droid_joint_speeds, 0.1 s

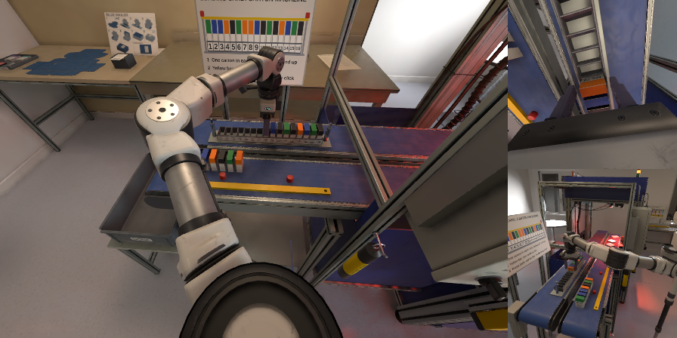R joints -39 104 93 76 75 91 -127, 842 9 963, -1 0 -100, 100 2 -1, 62. Torso joints 604. Base. Camera 248 6 1394, 66 5 -75, 8 -100 0

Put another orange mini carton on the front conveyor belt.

[0.00, 0.00, 0.00, 0.00, 0.00, 0.00, 0.00, 0.65, 0.000, 0.000, 0.000, 0.00]
